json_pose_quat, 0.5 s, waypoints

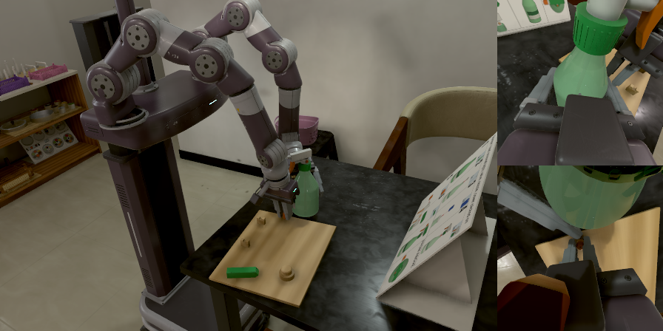R 423 1 784, 1 20 -98, 100 -1 0, 14. L 453 74 815, 62 -69 -37, -74 -67 1, 81. Base. Camera 909 -806 1488, -52 70 -49, 83 55 -10
{"right": {"position": [0.423, 0.001, 0.784], "rotation": [0.069, -0.705, -0.702, -0.073], "gripper": 0.014}, "left": {"position": [0.453, 0.074, 0.815], "rotation": [0.233, 0.757, -0.334, 0.511], "gripper": 0.081}, "base": [0.000, 0.000, 0.000]}

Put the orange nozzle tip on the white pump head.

{"right": {"position": [0.424, -0.028, 0.814], "rotation": [-0.067, -0.665, -0.728, -0.153], "gripper": 0.000}, "left": {"rotation": [0.234, 0.757, -0.333, 0.511], "gripper": 0.072}}
